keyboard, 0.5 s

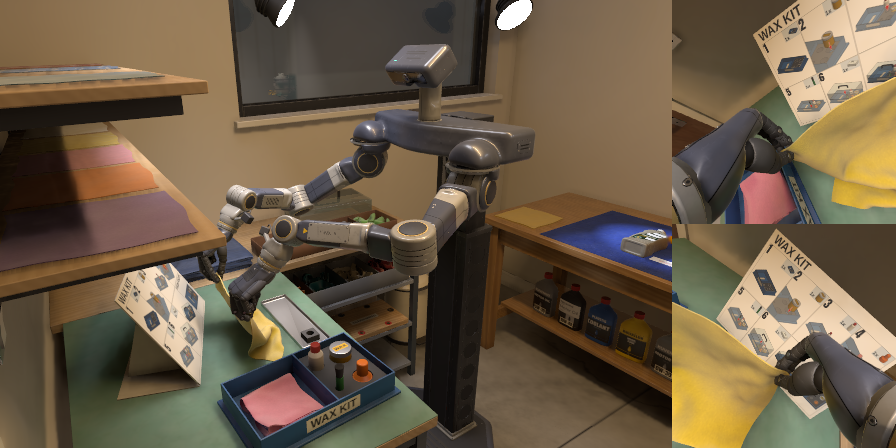R -356 607 1202, 7 99 -12, -84 0 -54, 0, tips 14 40 125, 24 50 125, 7 52 127, -10 43 56, -22 42 51. L -234 605 997, -5 100 7, 88 1 48, 0, tips 16 -40 124, 25 -50 126, 6 -48 125, -10 -43 56, -22 -42 51. Base. Camera 1576, -1 35 94, 100 3 0

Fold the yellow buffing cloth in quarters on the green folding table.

R> d23 r31 w13 L> d22 r30 w13
